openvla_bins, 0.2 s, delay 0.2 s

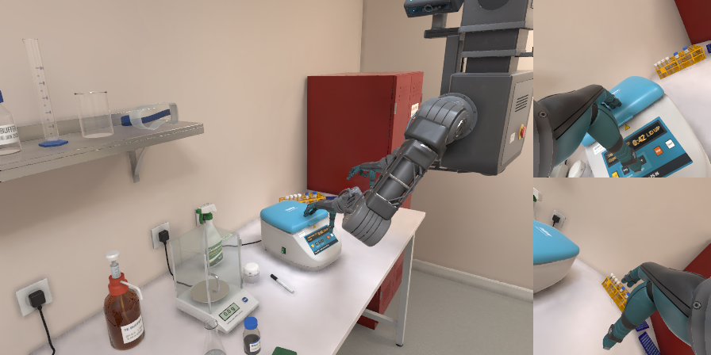R 442 28 1672, -28 83 49, -77 -50 40, 96, tips 15 -12 123, 24 106 124, 6 106 125, -10 40 66. L 220 181 1451, -22 82 53, 65 53 -55, 96, tips 15 13 123, 21 -106 124, 4 -110 124, -13 -107 122. Base. Camera 798, -3 -95 -31

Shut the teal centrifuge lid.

128 128 128 128 128 128 255 128 128 128 128 128 128 128 128 128 128 128 128 128 114 123 128 128 128 255 128 128 128 128 128 128 128 129 128 128 128 128 128 128 128
